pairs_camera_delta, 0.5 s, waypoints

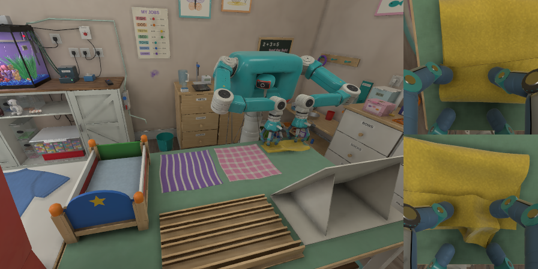R 377 40 1013, -1 91 41, -86 -21 46, 49, tips 0 -30 123, 32 0 123, 0 32 123, -33 0 123. L 541 22 1048, 1 91 41, -51 35 -78, 49, tips 0 31 123, 31 0 123, 0 -31 123, -32 0 123. Base. Camera 546, 3 -87 -50

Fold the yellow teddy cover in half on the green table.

R: position x=+3 y=+2 z=+1 rotation rx=+0.1 ry=+0.0 rz=+0.0 grip=-16 thumb thumb_x=+0 thumb_y=+10 thumb_z=+0 index index_x=-7 index_y=+0 index_z=+0 middle middle_x=+0 middle_y=-7 middle_z=+0 ring ring_x=+7 ring_y=+0 ring_z=+0 | L: position x=-2 y=+0 z=-1 grip=-17 thumb thumb_x=+0 thumb_y=-10 thumb_z=+0 index index_x=-9 index_y=+0 index_z=+0 middle middle_x=+0 middle_y=+8 middle_z=+0 ring ring_x=+7 ring_y=+0 ring_z=+0
